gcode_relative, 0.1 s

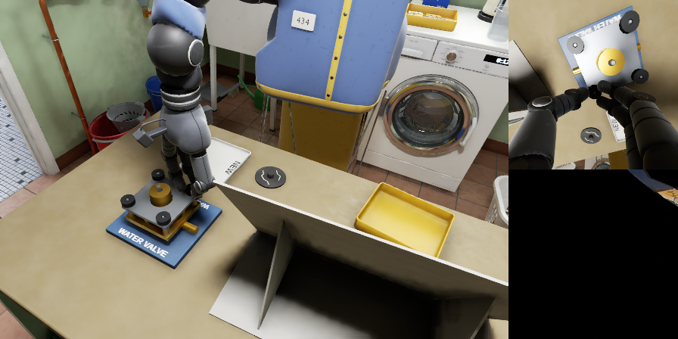R 689 -109 96, 0 0 -100, -53 -85 0, 12, tips 0 -18 176, 15 16 178, -15 17 177. Camera 1090 160 552, -71 -25 -66, -36 93 3

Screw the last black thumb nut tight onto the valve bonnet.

G91 G1 X0.0 Y-0.1 Z0.0 A0.3 B-0.1 C-11.1 S0.1
